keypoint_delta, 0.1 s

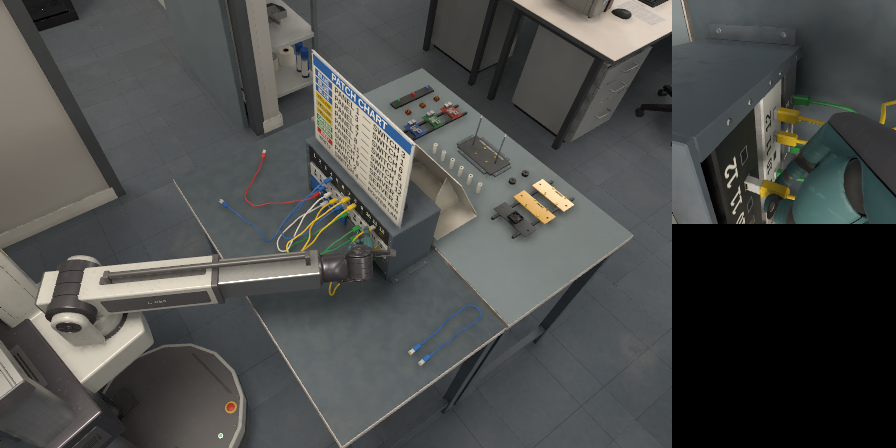R 92 1188 850, 6 5 100, 3 100 -6, 0, tips 16 42 122, 16 63 122, 7 33 70, -8 29 64, -17 31 56. Base. Camera 1400, 0 80 59, 100 0 0

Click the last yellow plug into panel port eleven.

R499501503501501499501501499t501516493i503485496m500500500r500501499l501500501 B500500500
